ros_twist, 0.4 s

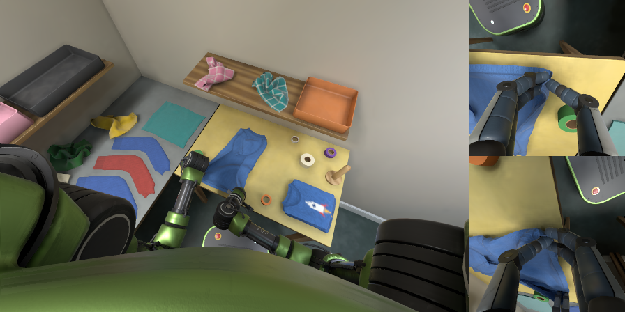R 313 24 28, 28 1 -96, -85 47 -24, 0, tips 0 -1 141, 12 5 145, -12 4 144. L 396 238 28, 3 -8 -100, 36 93 -6, 0, tips 0 6 142, 12 -5 143, -12 -8 144. Base. Camera 95 9 876, 45 6 -89, 13 -99 0

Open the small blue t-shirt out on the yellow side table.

right_twist: {linear: {x: -0.018, y: 0.010, z: 0.002}, angular: {x: 0.00, y: 0.00, z: 0.00}}
right_gripper: {position: 0.015}
right_thumb: {thumb_x: 0.000, thumb_y: -0.073, thumb_z: 0.026}
right_index: {index_x: 0.000, index_y: 0.059, index_z: 0.019}
right_middle: {middle_x: 0.000, middle_y: 0.052, middle_z: 0.016}
left_twist: {linear: {x: -0.008, y: -0.028, z: 0.033}, angular: {x: 0.01, y: 0.00, z: 0.05}}
left_gripper: {position: 0.000}
left_thumb: {thumb_x: 0.000, thumb_y: 0.000, thumb_z: 0.000}
left_index: {index_x: 0.000, index_y: 0.000, index_z: 0.000}
left_middle: {middle_x: 0.000, middle_y: 0.000, middle_z: 0.000}
cmd_vel: {linear: {x: 0.000, y: 0.000}, angular: {z: 0.000}}
